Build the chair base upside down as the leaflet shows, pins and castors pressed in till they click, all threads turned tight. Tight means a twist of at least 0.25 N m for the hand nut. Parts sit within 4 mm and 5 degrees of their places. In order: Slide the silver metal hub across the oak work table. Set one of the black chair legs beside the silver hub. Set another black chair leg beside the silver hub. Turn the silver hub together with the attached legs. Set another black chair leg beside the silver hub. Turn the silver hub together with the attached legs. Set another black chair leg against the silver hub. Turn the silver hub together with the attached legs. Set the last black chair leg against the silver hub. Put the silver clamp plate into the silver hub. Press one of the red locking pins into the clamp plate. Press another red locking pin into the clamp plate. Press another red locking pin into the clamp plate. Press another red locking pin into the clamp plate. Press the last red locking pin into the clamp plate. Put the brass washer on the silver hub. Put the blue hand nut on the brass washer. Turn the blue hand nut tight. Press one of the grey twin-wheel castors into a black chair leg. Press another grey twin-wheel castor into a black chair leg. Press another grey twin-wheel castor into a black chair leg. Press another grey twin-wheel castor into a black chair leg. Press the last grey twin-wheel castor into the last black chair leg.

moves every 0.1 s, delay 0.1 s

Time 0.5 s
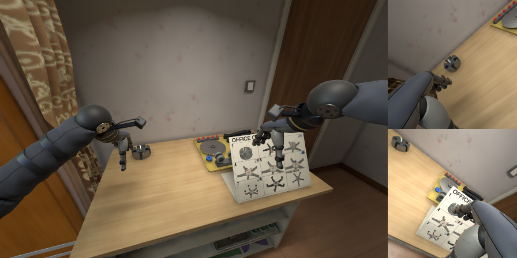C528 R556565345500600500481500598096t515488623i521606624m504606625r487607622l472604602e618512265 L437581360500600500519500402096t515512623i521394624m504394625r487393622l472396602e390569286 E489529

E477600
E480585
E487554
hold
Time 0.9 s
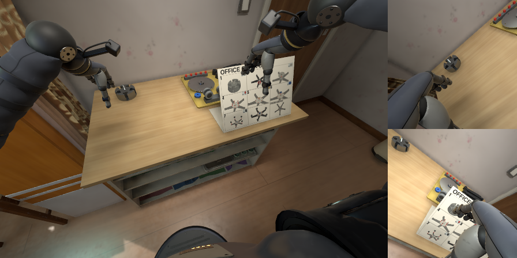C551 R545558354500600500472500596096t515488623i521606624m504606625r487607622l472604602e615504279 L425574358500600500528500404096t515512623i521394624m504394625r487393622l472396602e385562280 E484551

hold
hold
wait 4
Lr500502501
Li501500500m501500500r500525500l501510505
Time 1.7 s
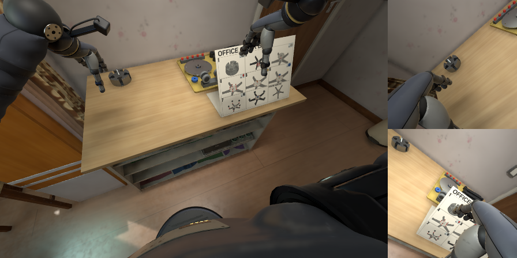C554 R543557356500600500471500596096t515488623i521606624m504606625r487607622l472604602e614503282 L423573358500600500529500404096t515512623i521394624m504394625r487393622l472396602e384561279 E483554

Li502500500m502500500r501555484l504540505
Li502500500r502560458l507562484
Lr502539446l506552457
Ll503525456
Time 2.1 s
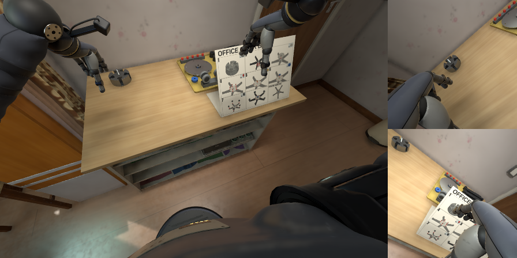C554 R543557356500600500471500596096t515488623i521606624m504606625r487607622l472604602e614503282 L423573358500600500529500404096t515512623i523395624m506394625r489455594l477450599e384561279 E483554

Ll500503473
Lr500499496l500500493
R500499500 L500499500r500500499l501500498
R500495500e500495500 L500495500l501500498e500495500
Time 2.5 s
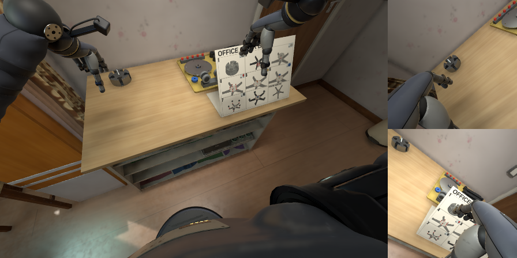C554 R543557356500600500471500596096t515488623i521606624m504606625r487607622l472604602e614503282 L423573358500600500529500404096t515512623i523394624m506394625r490460567l478462562e384561279 E483554

R500487500e500487500 L500487500e500488500
R500480499e500480500 L500480500e500480500
R500474499e500477499 L500475499e500476500
R500472499e499477499 L500472499e500475501
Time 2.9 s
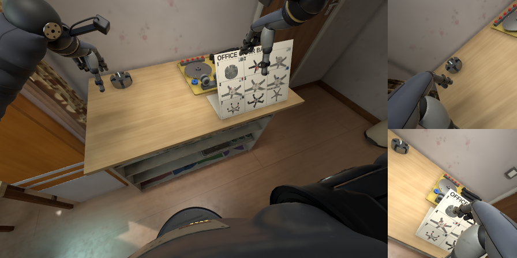C554 R543556356500600500471500596096t515488623i521606624m504606625r487607622l472604602e614503282 L423572358500600500529500404096t515512623i523394624m506394625r490460566l479461560e384561279 E483554

R500476500e500479500 L500476500e500478501
R500479500e500479500 L500479500e500479500
R500481500e500479500 L500481500e500480500
R500480500e500479500 L500480500e500480500
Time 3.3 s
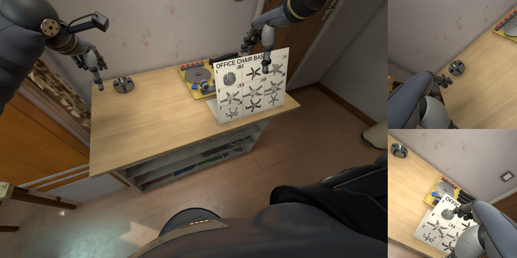C554 R543555356500600500471500596096t515488623i521606624m504606625r487607622l472604602e614504281 L423571358500600500529500404096t515512623i523394624m506394625r490460566l479461560e385561279 E483554

R500481500e500480501 L500481499e500480500
R500486500e501481502 L500485499e499483498
R500494500
hold
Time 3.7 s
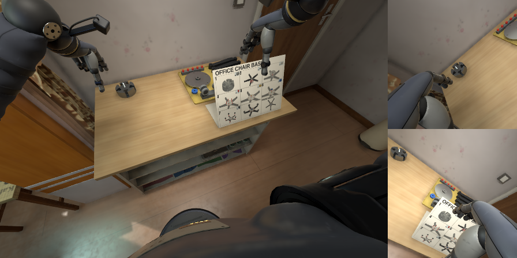C554 R543557356500600500471500596096t515488623i521606624m504606625r487607622l472604602e614504282 L423573358500600500529500404096t515512623i523394624m506394625r490460566l479461560e384562279 E483554

hold
hold
hold
L500499500 B500500499
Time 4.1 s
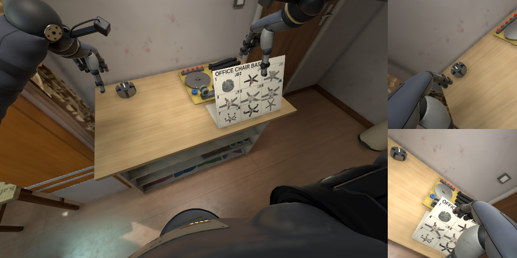C554 R543557356500600500471500596096t515488623i521606624m504606625r487607622l472604602e614504282 L423573358500600500529500404096t515512623i523394624m506394625r490460566l479461560e384561279 E483554

B500500491
B500500476
B500500459
R503500500 L503499501 B500500445
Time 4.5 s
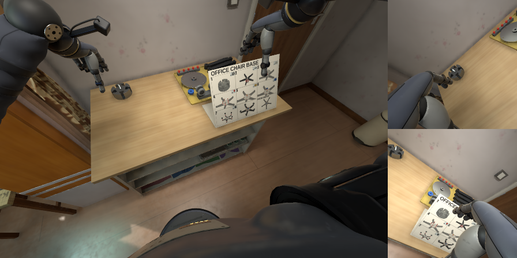C554 R544557356500600500471500596096t515488623i521606624m504606625r487607622l472604602e614503284 L424573358500600500529500404096t515512623i523394624m506394625r490460566l479461560e384561277 E483554

R504500499 B500500436
L503499500 B500500431
B500500432
B500500437
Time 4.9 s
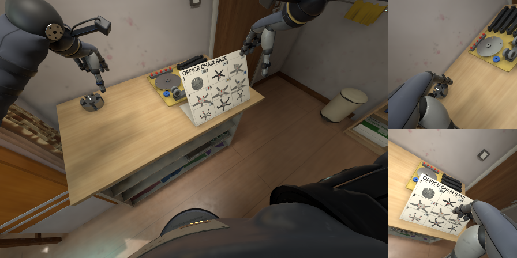C554 R544557355500600500471500596096t515488623i521606624m504606625r487607622l472604602e614504282 L424573358500600500529500404096t515512623i523394624m506394625r490460566l479461560e384561279 E483554

B500500448
B500500461
R498499500 L498500499 B500500478
L497500499 B503500492
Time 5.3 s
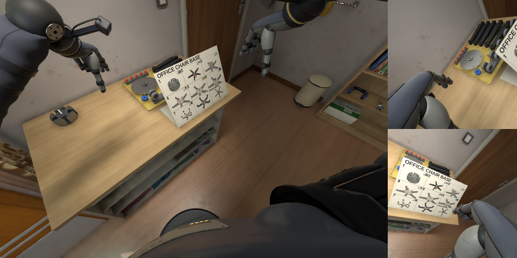C554 R544557356500600500471500596096t515488623i521606624m504606625r487607622l472604602e614504283 L424573358500600500529500404096t515512623i523394624m506394625r490460566l479461560e384561278 E483554

R497500500 B512500500
L497501500 B525500501
B538500501
B549500500
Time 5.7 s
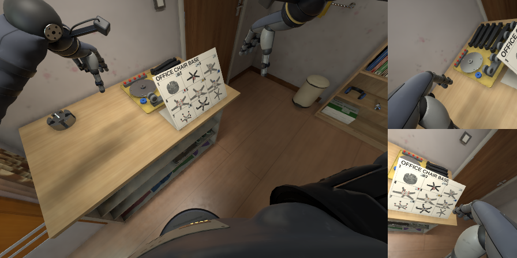C554 R543557356500600501471499596096t515488623i521606624m504606625r487607622l472604602e614504284 L423572358500600500529500404096t515512623i523394624m506394625r490460566l479461560e384562280 E483554

B557500500
B562500500
B563500500
B560500499
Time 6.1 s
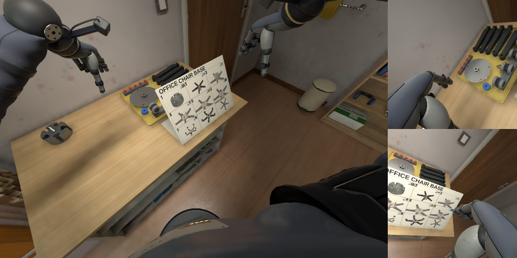C554 R543557356500600500471500596096t515488623i521606624m504606625r487607622l472604602e615504279 L423573358500600500529500404096t515512623i523394624m506394625r490460566l479461560e385561275 E483554

B553500499
L501499499 B544500499
B532500500
B518500500
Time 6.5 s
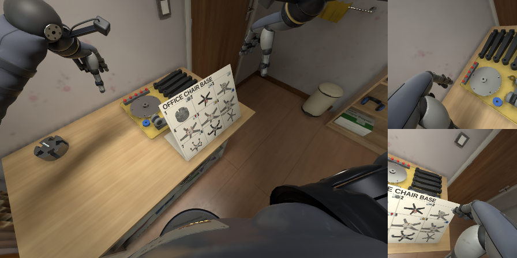C554 R543557355500600500471500596096t515488623i521606624m504606625r487607622l472604602e615503279 L423573358500600499529499404096t515512623i523394624m506394625r490460566l479461560e385561276 E483554

hold
R501497495
hold
hold
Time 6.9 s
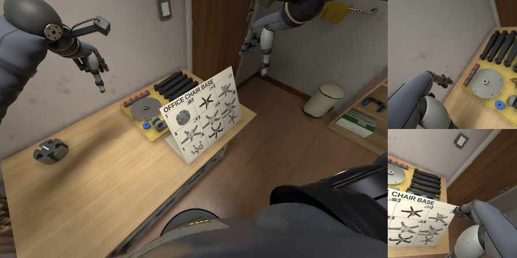C554 R543557356500600500471500596096t515488623i521606624m504606625r487607622l472604602e614504283 L423573358500600500529500404096t515512623i523394624m506394625r490460566l479461560e384561279 E483554

hold
hold
hold
hold
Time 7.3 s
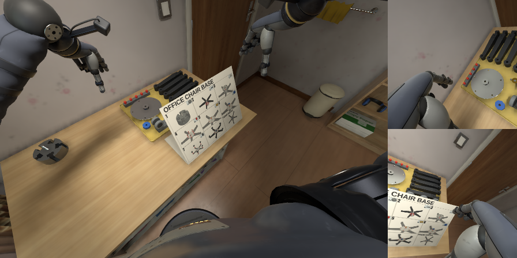C554 R543557356500600500471500596096t515488623i521606624m504606625r487607622l472604602e614503282 L423573358500600500529500404096t515512623i523394624m506394625r490460566l479461560e385561278 E483554

hold
hold
L484508502500498500500t500498501i500503501m500501500l500500499
L467517503500497500500t500491503i500506502m500505501r500499498l500499498
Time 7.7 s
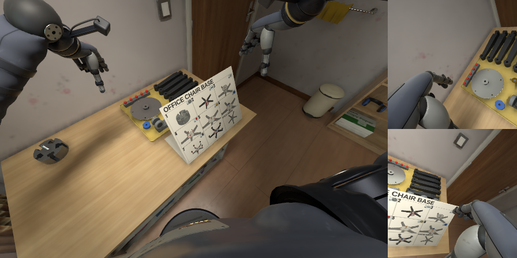C554 R543557356500600500471500596096t515488623i521606624m504606625r487607622l472604602e614503282 L423573358500600500529500404096t515512623i523394624m506394625r490460566l479461560e384561279 E483554

L452524502500495500500t500497501i500503501m500502500r500500499l500500499
L445527502500493500500t500501500i501499500r501500500
L442529501500492500500t500503499r500500501
L442529499500492500500
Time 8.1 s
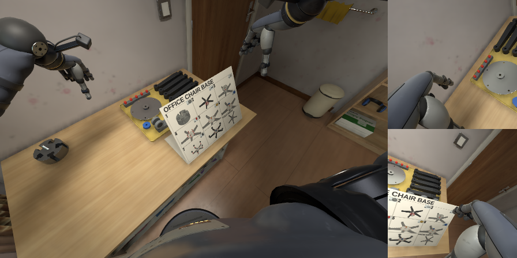C554 R543557356500600500471500596096t515488623i521606624m504606625r487607622l472604602e614503282 L402584359500600500538500407096t515509624i524397625m506396625r490460566l478461559e379566271 E483554

L443530495500492500500e486508474
L443530492501492500500e487506475
L443530489501491500500e489506476
L443530487500491501500
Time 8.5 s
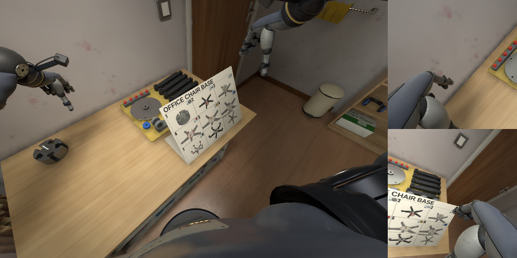C554 R543557356500600500471500596096t515488623i521606624m504606625r487607622l472604602e614503282 L374598356501600500550499413096t515510624i524396625m506396625r490460566l478461559e372570258 E483554

L444530486500491501500
L445530485501491500500
L446529481501491500500
L447529477500491501500
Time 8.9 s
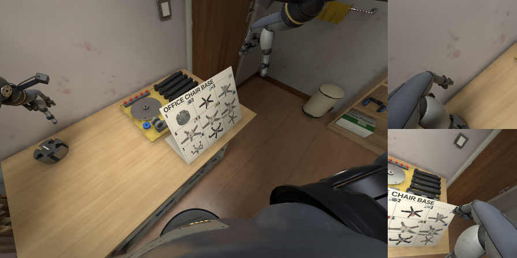C554 R543557356500600500471500596096t515488623i521606624m504606625r487607622l472604602e614504282 L353610351501600500560500420096t515510624i524396625m506396625r490460566l478461559e370573252 E483554

L449531475500492501500
L452534475500493500500
L460537478500493500500e498505489
L469539483500494501500
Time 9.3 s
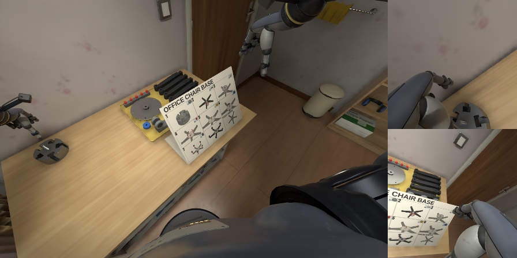C554 R543557356500600500471500596096t515488623i521606624m504606625r487607622l472604602e614504282 L332624341501600500568499427096t515510624i524396625m506396625r490460566l478461559e368575245 E483554

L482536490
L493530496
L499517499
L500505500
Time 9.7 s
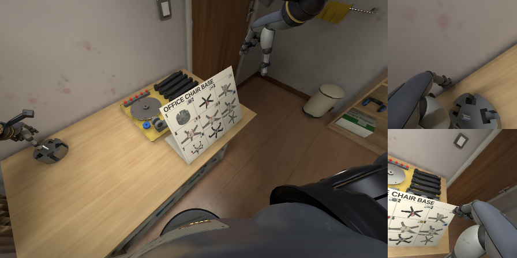C554 R543557356500600500471500596096t515488623i521606624m504606625r487607622l472604602e614503282 L325638337500600500571500430096t515510624i524397625m506396625r490460566l478461559e370579244 E483554

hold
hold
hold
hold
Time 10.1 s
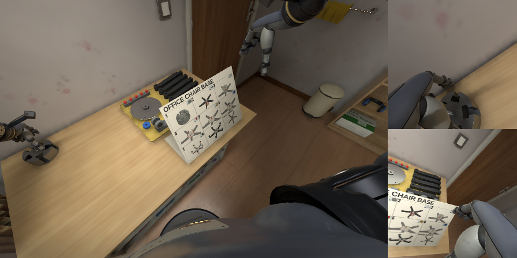C554 R543557356500600500471500596096t515488623i521606624m504606625r487607622l472604602e614503282 L325638337500600500571500430096t515510624i524397625m506396625r490460566l478461559e369579244 E483554

hold
hold
L486495497
L471491494
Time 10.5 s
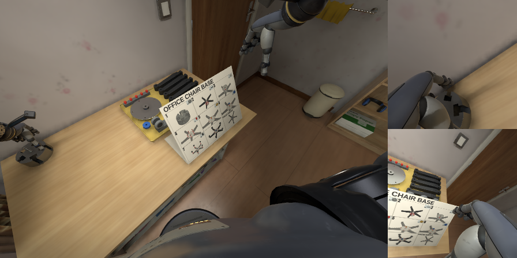C554 R543557356500600500471500596096t515488623i521606624m504606625r487607622l472604602e614503282 L325638337500600500571500430096t515510624i524397625m506396625r490460566l478461559e369579244 E483554

L461490492
L461494492
L471503494
L485513497
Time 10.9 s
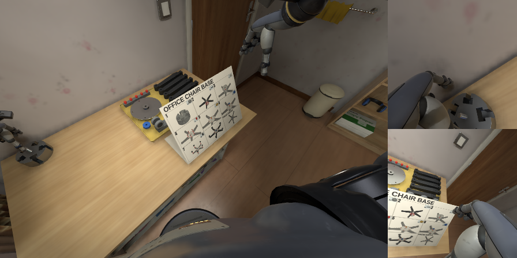C554 R543557356500600500471500596096t515488623i521606624m504606625r487607622l472604602e614503282 L308635333500600500571500430096t515510624i524397625m506396625r490460566l478461559e371576251 E483554

L494511499
L498504500
hold
hold
L500511500500499500500
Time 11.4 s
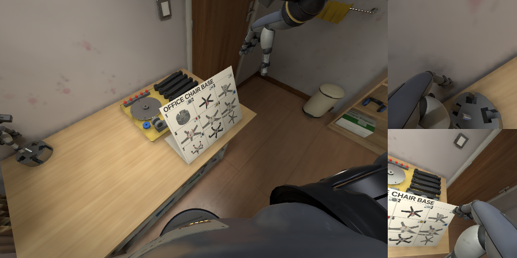C554 R543557356500600500471500596096t515488623i521606624m504606625r487607622l472604602e614503282 L307638333500600500571500430096t515510624i524397625m506396625r490460566l478461559e372577254 E483554

L500521500
L500527500
L499525500
L500521500
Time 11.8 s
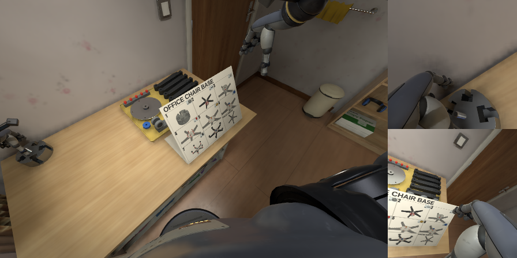C554 R543557356500600500471500596096t515488623i521606624m504606625r487607622l472604602e614503282 L307645333500600500572500430096t515510624i524397625m506396625r490460566l478461559e375579258 E483554

L500515500
L500508500
hold
L500500500
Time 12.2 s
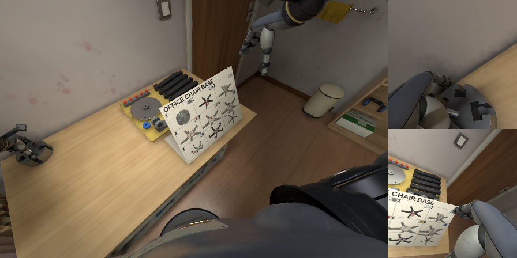C554 R543557356500600500471500596096t515488623i521606624m504606625r487607622l472604602e614503282 L307652333500600500572500430096t515510624i524397625m506396625r490460566l478461559e379580265 E483554

hold
Lt500493501i500503500m500504500
Lt500492501i500510500m500510500
Lt500498501m500505500
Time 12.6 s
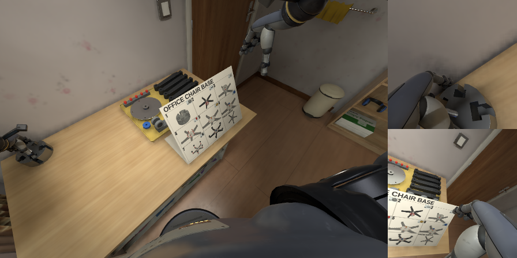C554 R543557356500600500471500596096t515488623i521606624m504606625r487607622l472604602e614503282 L307652333500600500572500430096t515509624i524398625m506397625r490460566l478461559e380580265 E483554

Li500503499m500505500
Lt500489502i500497500m500503500
Lt501470502i499505503m500512500r500500498l500499498
Lt501455499i498517503m500518499r500500497l501500497
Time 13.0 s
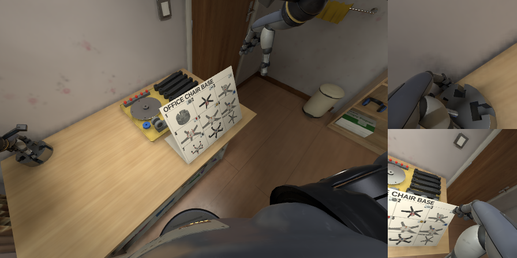C554 R543557356500600500471500596096t515488623i521606624m504606625r487607622l472604602e614503282 L307652333500600500572500430089t515508624i524404626m506405625r490460566l478461559e379580265 E483554

L499500501501500500500t501453496i498521502m500522498l501499497
L500500500t501456496m500524497r500500497l501499497
L505499499500499500500r500500497
L512500497500497500500l500500498
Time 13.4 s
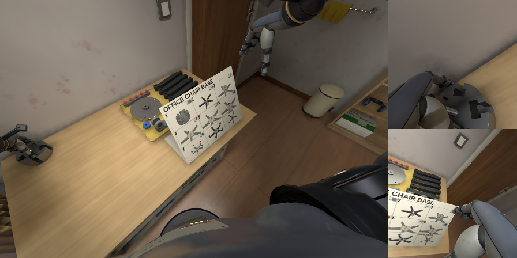C554 R543557356500600500471500596096t515488623i521606624m504606625r487607622l472604602e614503282 L307652333500600500572500430083t516502625i524404627m506405626r490460563l479460556e379580264 E483554

L520500494500496499500r500500497l500500498e484504462
L530500491500495499500e484501460
L536500490500493500500i499522501r500499497l500499498
L538500490500492500500
